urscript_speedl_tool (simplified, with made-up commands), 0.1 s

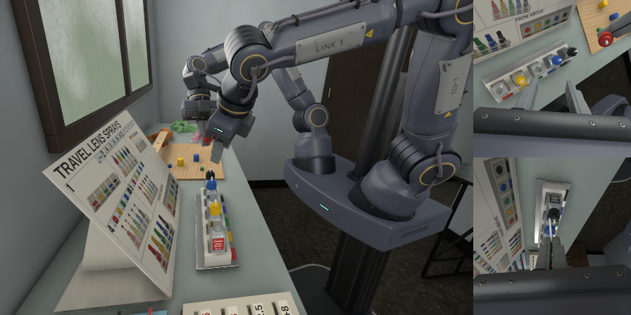R -79 221 665, 20 86 -47, 92 0 39, 2. L -24 183 498, -19 88 44, 36 -36 86, 43. Base. Camera 410, 2 37 93, 100 -6 0

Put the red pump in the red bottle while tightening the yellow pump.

right: speedl(in_tool([-0.206, -0.024, 0.142, -0.02, -0.43, 0.01]), a=5)
right: rq_move(255)
left: speedl(in_tool([0.010, 0.045, -0.037, -0.28, 0.16, -1.50]), a=5)
left: rq_move(155)
set_base([0.000, 0.000, 0.00])
